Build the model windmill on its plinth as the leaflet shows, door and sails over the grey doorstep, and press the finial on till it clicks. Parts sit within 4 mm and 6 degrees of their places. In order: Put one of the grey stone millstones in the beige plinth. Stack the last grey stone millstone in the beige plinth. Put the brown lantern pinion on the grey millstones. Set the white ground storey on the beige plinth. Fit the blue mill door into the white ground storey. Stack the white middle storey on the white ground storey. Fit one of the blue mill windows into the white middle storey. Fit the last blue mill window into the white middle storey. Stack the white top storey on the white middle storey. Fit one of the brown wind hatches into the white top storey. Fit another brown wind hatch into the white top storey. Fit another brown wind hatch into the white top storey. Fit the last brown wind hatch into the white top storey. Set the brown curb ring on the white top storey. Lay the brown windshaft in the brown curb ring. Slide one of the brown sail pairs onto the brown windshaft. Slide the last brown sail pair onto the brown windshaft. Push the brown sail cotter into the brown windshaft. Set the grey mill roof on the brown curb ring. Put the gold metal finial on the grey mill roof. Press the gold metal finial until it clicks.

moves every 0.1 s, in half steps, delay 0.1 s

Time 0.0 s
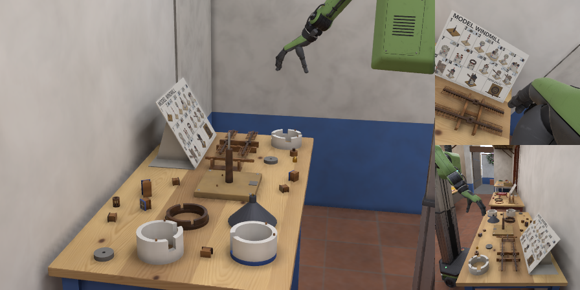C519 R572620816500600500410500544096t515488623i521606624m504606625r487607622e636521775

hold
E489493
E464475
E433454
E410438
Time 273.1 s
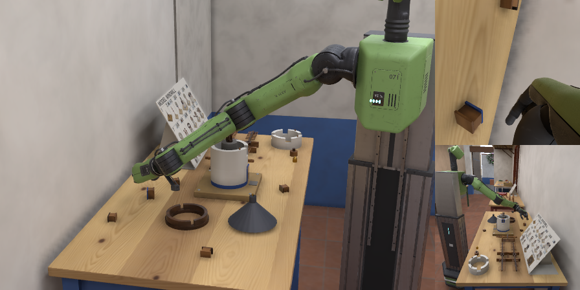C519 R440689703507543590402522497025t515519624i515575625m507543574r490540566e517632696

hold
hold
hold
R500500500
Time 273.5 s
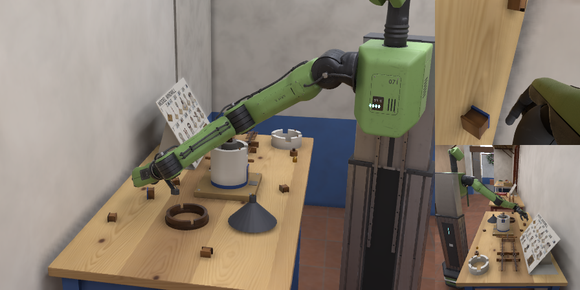C519 R440692703507543590402522497025t515519624i515575625m507543574r490540566e517635696

hold
R500504500500500500500
R502512501498500499500
R503524502496500500500
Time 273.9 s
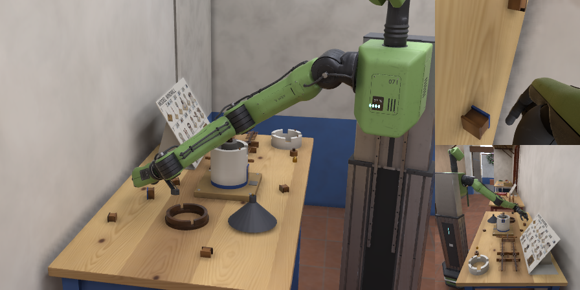C519 R440692704507543590403522497025t515519624i515575625m507543574r490540566e517635696

R503532502494498499500
R503532502494498499500
R502530501494498499500
R501524498
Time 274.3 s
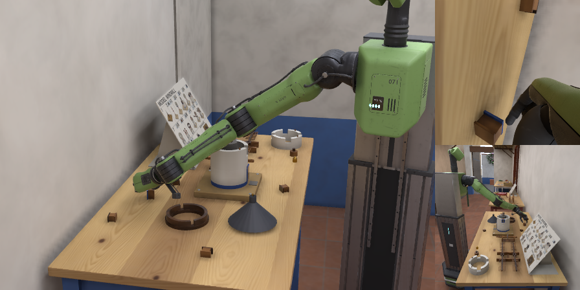C519 R441698704507546588403523495025t515519624i515575625m507543574r490540566e519637695

R500516500497500498500
R498508499
hold
R503502499
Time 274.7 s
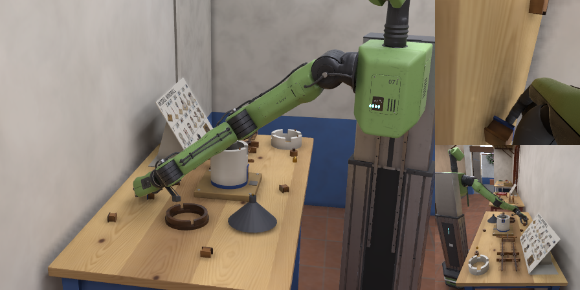C519 R440702704507549587403524494025t515519624i515575625m507543574r490540566e519638694

hold
Rt500502500i500499500
Rt500505500i500495500
Rt500505500
Rt500505500i500495500
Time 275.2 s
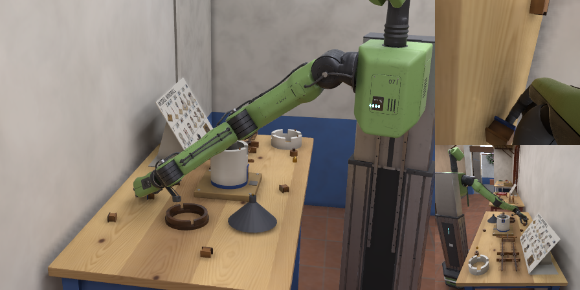C519 R441702704507549587403524494023t515520624i515573625m507543574r490540566e519638694

Rt500504500i500495500
Rt500504500
Rt500504500i500495500
Rt500504500i500495500
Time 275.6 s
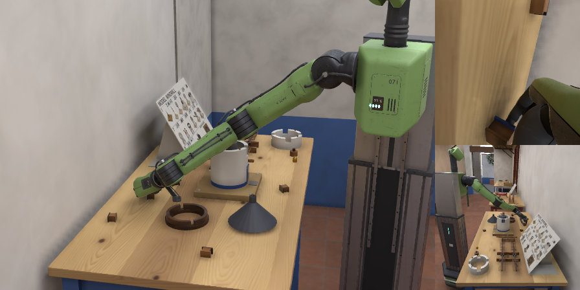C519 R441702704507549587403524494014t515526624i515567625m507543574r490540566e519638694

Rt500502500i500498500
Rt500504499i501496499
Rt500509498i501492498m500500498r500500497
Rt501512497i502489497m500500497
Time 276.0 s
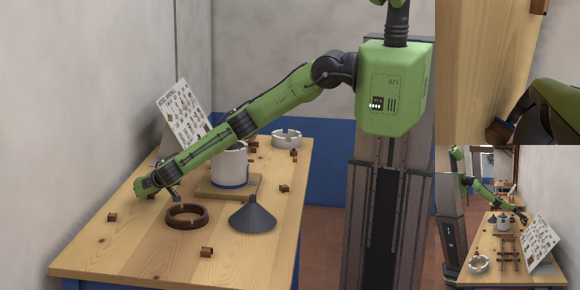C519 R441702704507549587403524494012t515527625i515566626m507543574r490540566e519638694

Rt501511497m500500497r500500497
Rt502512497i502488497m500500497r500500497
Rt501511497m500500497
Rm500500497r500500497
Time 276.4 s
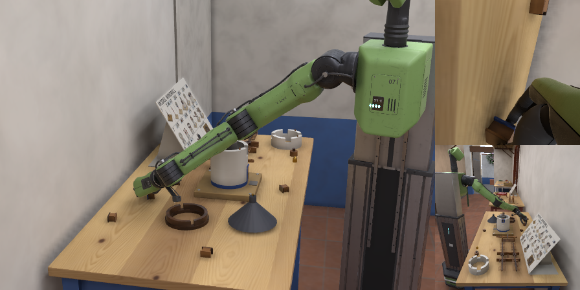C519 R441702704507549587403524494010t515529624i516565625m507543570r490540562e519638694

Rm500500497r500501497
hold
R500494500m500500497r500501497
R500480500e500482500
R500468500m500500497r500501498e500468500
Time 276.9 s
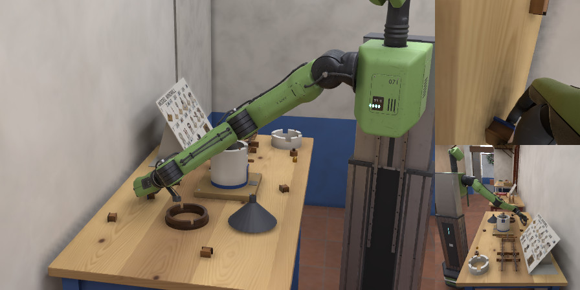C519 R441702704507549587403524494010t515529624i516565626m507543566r490541558e519638694

R502468501e502466501
R503480499e502480501
Rt502511497m500501499r500501499
R500500500
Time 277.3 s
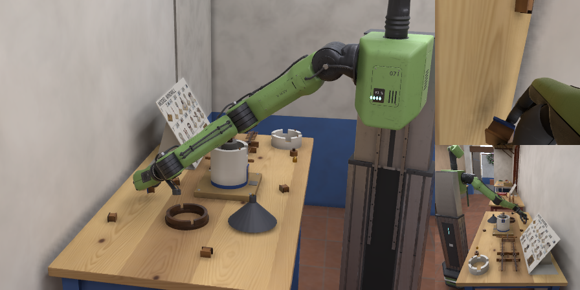C519 R441696704507549587403524494010t515529624i516565626m507543564r490542556e519632694

hold
hold
R498498499500498500500
R490498496500492500500
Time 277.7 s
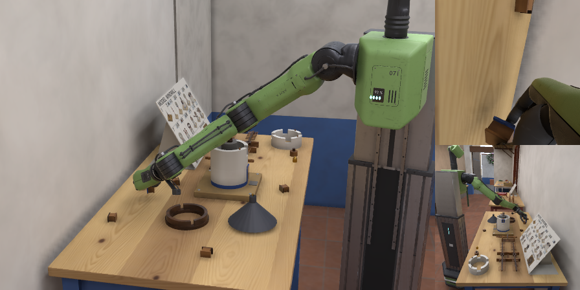C519 R441696704507549587403524494010t515529624i516565626m507544563r490543555e519632694

R484500492497484501500
R473500486497474501500
R467498482497466501500
R467496477497464501500
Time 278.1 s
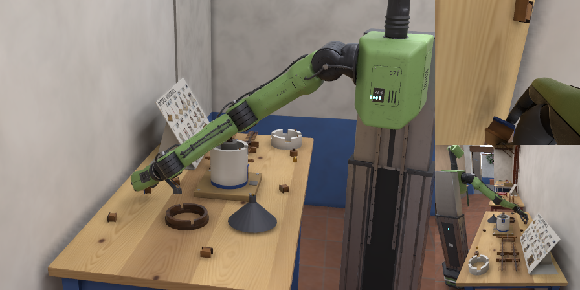C519 R437696702497549587404524483010t515529624i516565626m507544563r490543555e519631696

R468498473498462499500
R470498469498462499500
R473496467497462501500
R477494465497462501500
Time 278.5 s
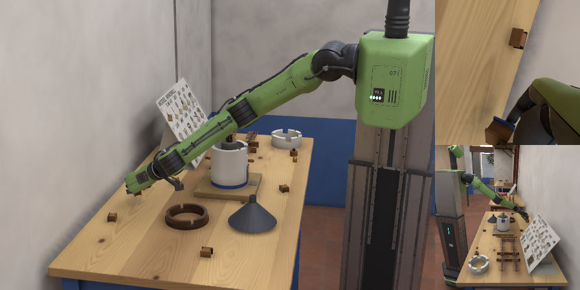C519 R429696696474551582413524457010t515529624i516565626m507544563r490543555e519629699

R480494464497462501500
R484494462500462500500
R487494461500462500500
R489494458498462499500
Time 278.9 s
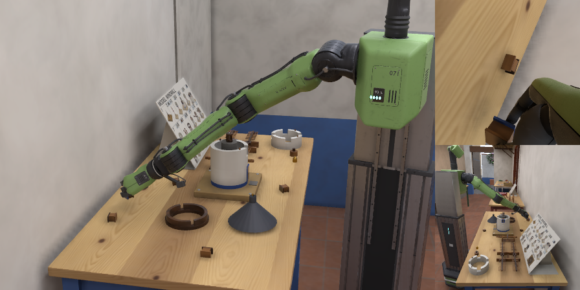C519 R424694688452551571428524434010t515529624i516565626m507544563r490543555e519626702

R493494458498462499500
R499492457500462500500
R501492456500462500500
R505494454498462499500
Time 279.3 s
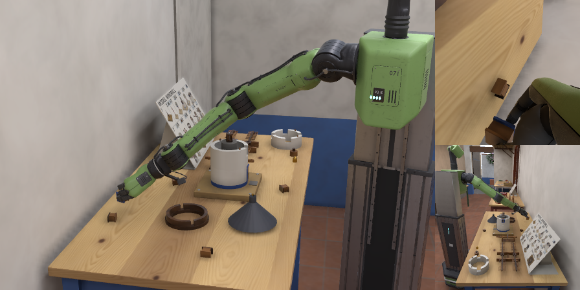C519 R422693678434551555450523417010t515529624i516565626m507544563r490543555e518623705

R509492456498462499500
R511492455500462500500
R516492456500462500500
R520490456498462499500
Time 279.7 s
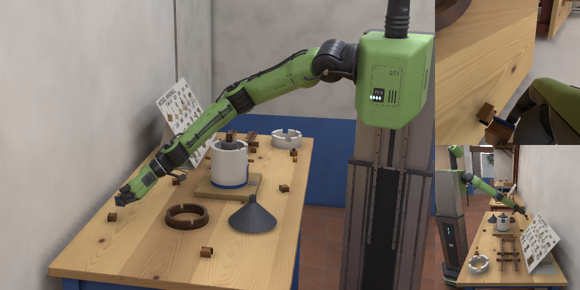C519 R423692667421551533475523406010t515529624i516565626m507544563r490543555e518620707

R523488455497462501500
R526490458499462502500
R528490459499462502500
R532490461498462499500
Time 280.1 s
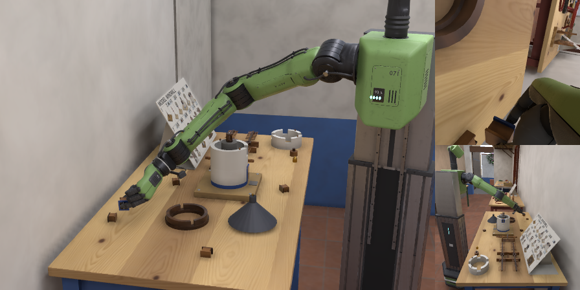C519 R428690657415551509503522403010t515529624i516565626m507544563r490543555e517616709

R536488461498462499500
R539488463498462499500
R540488466497462501500
R542486467497462501500
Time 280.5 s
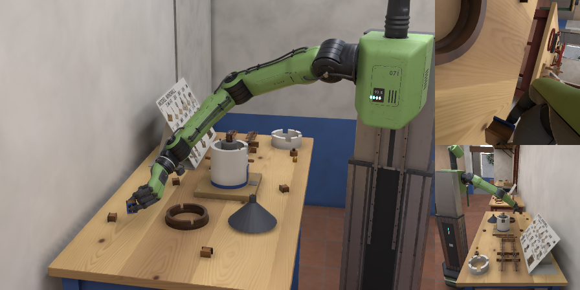C519 R435687648416551484530521407010t515529624i516565626m507544563r490543555e516612710

R545484469497462501500
R549484471498462499500
R548484476497462501500
R546484479497464501500t503511497m500501500
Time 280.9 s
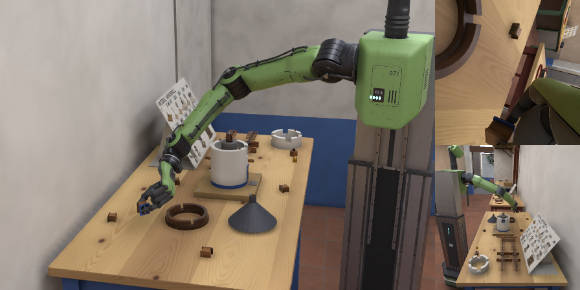C519 R445684640423551460555520419010t515529624i516565626m507544563r490543555e514608711

R541484483497470501500
R532488487498478499500
R521490492498484499500
R510494495
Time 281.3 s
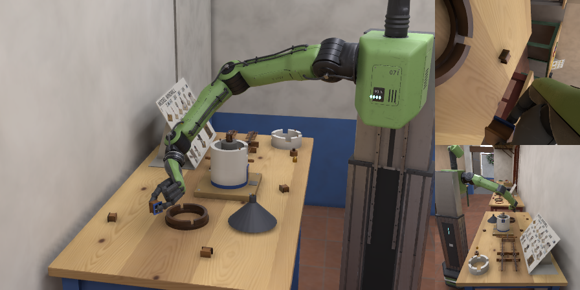C519 R454681636434549443571518433011t517529624i516565626m507545563r490543555e513604710

R503498499500496500500t500510497i501487496
hold
hold
R500502500
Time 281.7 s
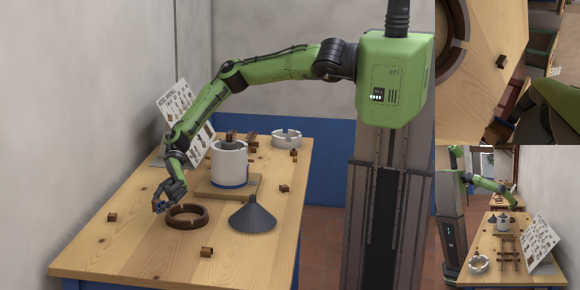C519 R456681636436549440574518436011t516529624i515565625m507545563r490543555e512603710

R501510498e498512499
R501526498e500526500
R500542500e502540501
R498552499e502548501
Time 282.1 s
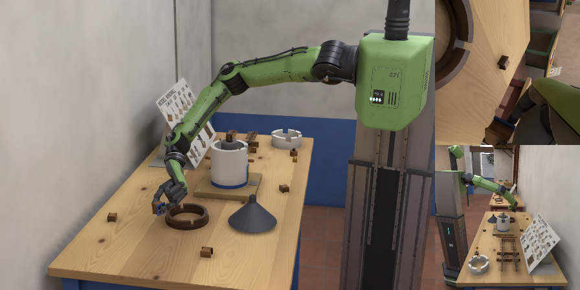C519 R456683635437549440574518436011t516528624i515564625m507545563r490543555e512606710

R498554499e503550502
R498550499e502548501
R498540499e497540498
R497524498e495524497
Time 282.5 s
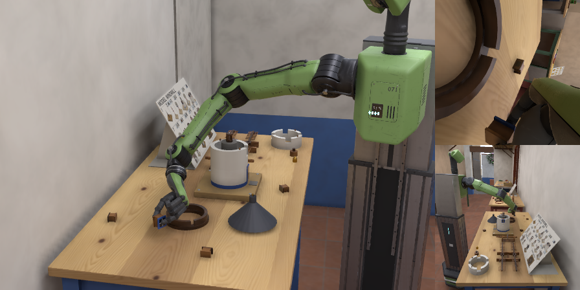C519 R456694636436549441574519435011t516528624i515564625m507545563r490543555e513617710

hold
hold
hold
hold
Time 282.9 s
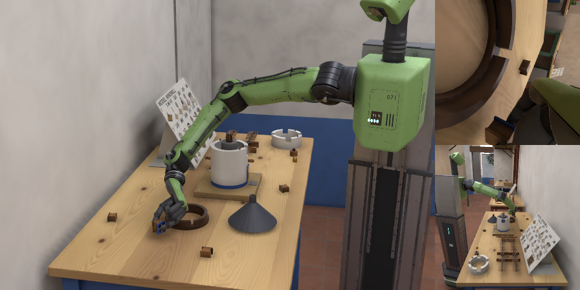C519 R456697635437549440574518436011t516528624i515564625m507545563r490543555e512620710

hold
R500504500
R501516498e500516500
R501526498e500526500
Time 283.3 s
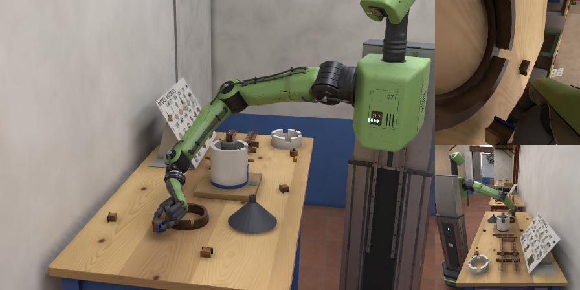C519 R456698635437549440574518436011t516528624i515564625m507545563r490543555e512620710

R500526500e500526500
R500516500e500516500
R500504500t500511498
hold
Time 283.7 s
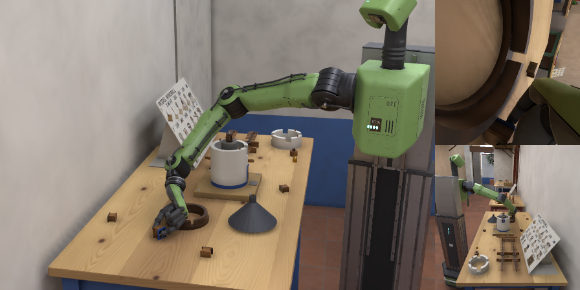C519 R456702635437549440574518436011t516529624i515564625m507545563r490543555e512625710

hold
hold
Rt500510497i501490497
Rt500504499i500496499
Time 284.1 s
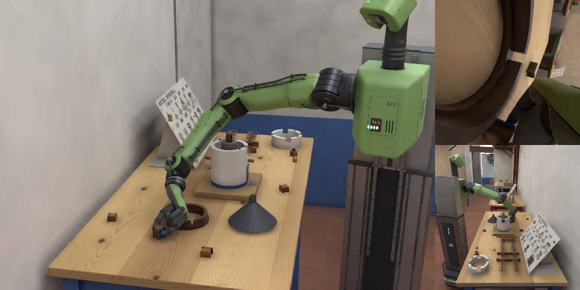C519 R456702635437549440574518436011t515528625i515564625m507545563r490543555e512625710

Rt500499500i500501500
Rt500498500i500502500
Rt500497500i500503500
Rt500496500i500504500
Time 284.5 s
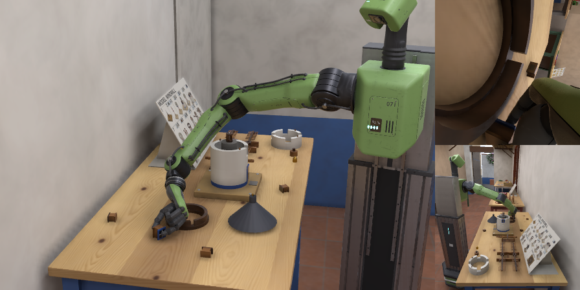C519 R456702635437549440574518436013t515527625i515566625m507545563r490543555e512625710

Rt500492500i500508500m500499504r500498504
Rm500499506r500497506
Ri500505500r500497507
Rm499500506r500499506
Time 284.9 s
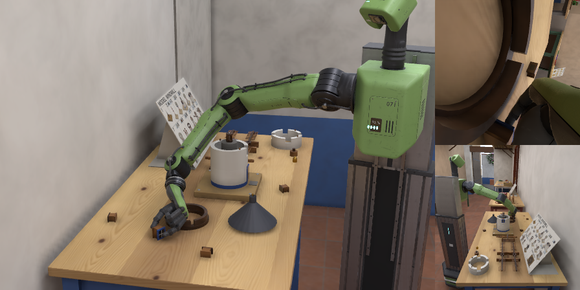C519 R456702635437549440574518436023t515520625i515573625m507544566r490541559e512625710

Rm499500505r500500505
Rm500499505
Rm500500502
Rm500500501
